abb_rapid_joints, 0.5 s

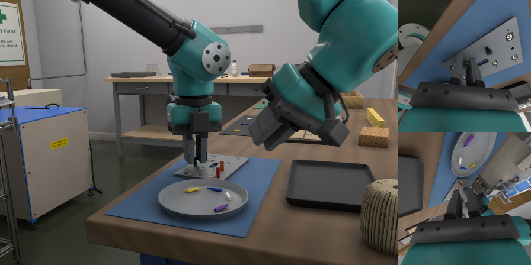R joints -5 50 72 25 66 -61, 704 -113 104, -12 67 -73, -79 38 48, 14. L joints -17 60 71 -23 57 86, 756 63 30, 0 0 -100, 82 -58 0, 13. Camera 249 -349 224, 77 60 -22, 62 -79 -2
T_ROB_R: MoveAbsJ [-5.2,49.5,71.7,25.4,66.4,-60.7], vmax, fine, tool0;
T_ROB_R: g_MoveTo 13.8;
T_ROB_L: MoveAbsJ [-17.1,60.0,71.0,-23.1,57.4,86.0], vmax, fine, tool0;
T_ROB_L: g_MoveTo 12.5;

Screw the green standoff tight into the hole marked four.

T_ROB_L: MoveAbsJ [-17.1,60.1,70.9,-23.2,57.6,146.2], vmax, fine, tool0;
